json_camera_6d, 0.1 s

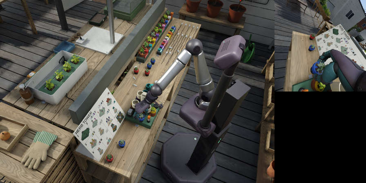R 27 176 1541, -2 65 76, -88 35 -33, 40, tips 15 17 124, 24 72 126, 6 73 125, -10 42 57, -22 41 51. Base. Camera 1461, 3 -66 -75
{"arm": {"position": [0.027, 0.176, 1.541], "rotation": [0.474, 0.673, -0.568, -0.880, 0.345, -0.326], "gripper": 0.040, "thumb": [0.015, 0.017, 0.124], "index": [0.024, 0.072, 0.126], "middle": [0.006, 0.073, 0.125], "ring": [-0.010, 0.042, 0.057], "little": [-0.022, 0.041, 0.051]}, "base": [0.000, 0.000, 0.000]}

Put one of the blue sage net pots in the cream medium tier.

{"arm": {"position": [0.039, 0.131, 1.521], "rotation": [0.571, 0.629, -0.528, -0.821, 0.420, -0.388], "gripper": 0.025, "thumb": [0.016, 0.029, 0.123], "index": [0.023, 0.066, 0.125], "middle": [0.006, 0.066, 0.124], "ring": [-0.011, 0.042, 0.057], "little": [-0.021, 0.041, 0.051]}, "base": [0.000, 0.000, 0.000]}
